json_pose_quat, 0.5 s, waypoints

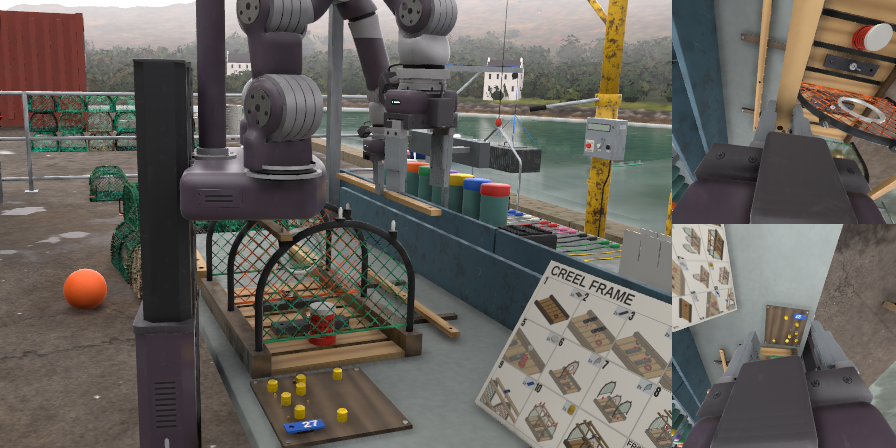R 232 -408 453, 0 1 -100, -87 -50 0, 74. L 344 265 330, 6 2 -100, -97 -21 -7, 23. Base. Camera -26 -1318 591, 15 97 -21, 99 -15 2
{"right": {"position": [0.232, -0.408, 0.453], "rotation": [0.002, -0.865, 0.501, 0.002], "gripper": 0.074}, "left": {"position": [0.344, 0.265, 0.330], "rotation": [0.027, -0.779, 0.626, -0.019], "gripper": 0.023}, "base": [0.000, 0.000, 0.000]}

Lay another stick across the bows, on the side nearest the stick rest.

{"right": {"position": [0.231, -0.408, 0.453], "rotation": [0.002, -0.865, 0.501, 0.001]}, "left": {"position": [0.263, 0.250, 0.329], "rotation": [0.020, -0.781, 0.624, -0.011], "gripper": 0.014}}
